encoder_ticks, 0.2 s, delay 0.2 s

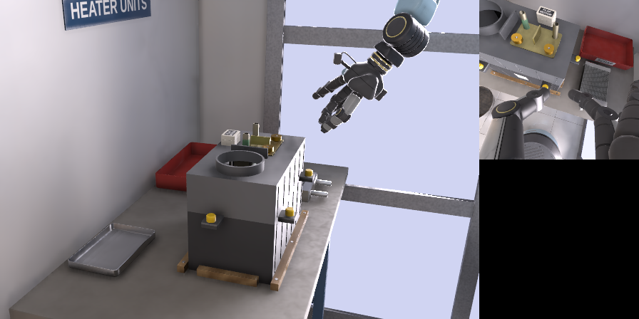R joints 74 47 47 138 27 -32 25, 576 -275 293, 58 -18 -80, -19 -98 8, 34, tips 0 -29 175, 30 124 157, 0 27 178, -30 124 157. Torso joints 656. Base. Camera 992 924 651, -15 -92 -35, -99 15 2
2890,2578,2581,3618,2350,1680,2328,34,0,-29,175,30,124,157,0,27,178,-30,124,157,656,0,0,2048

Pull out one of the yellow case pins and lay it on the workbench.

2793,2740,2518,3652,2180,1317,2538,34,0,-30,176,30,125,157,0,28,178,-30,125,157,657,0,0,2048
